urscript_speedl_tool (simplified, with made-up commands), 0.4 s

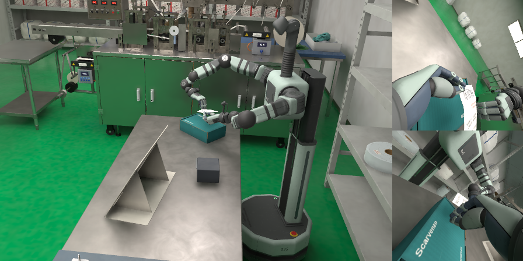R 77 880 2112, 26 93 -27, 63 -38 -67, 0, tips 12 37 104, 18 44 106, 3 42 105, -10 42 102. L 86 848 1978, -43 -4 90, 78 -52 35, 0, tips 12 -39 104, 20 -43 105, 4 -43 104, -9 -36 47. Base. Camera 1814, 1 44 90, 100 -3 0

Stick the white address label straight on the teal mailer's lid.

right: speedl(in_tool([-0.008, 0.000, 0.002, 0.00, 0.01, 0.00]), a=5)
right: rq_move(255)
right: set_thumb([0.000, 0.000, 0.000])
right: set_index([0.000, 0.000, 0.000])
right: set_middle([0.000, 0.000, 0.000])
right: set_ring([0.000, 0.000, 0.000])
left: speedl(in_tool([0.002, -0.008, -0.003, 0.00, 0.00, 0.00]), a=5)
left: rq_move(255)
left: set_thumb([0.000, 0.000, 0.000])
left: set_index([0.000, 0.000, 0.000])
left: set_middle([0.000, 0.000, 0.000])
left: set_ring([0.000, 0.000, 0.000])
set_base([0.000, 0.001, 0.005])
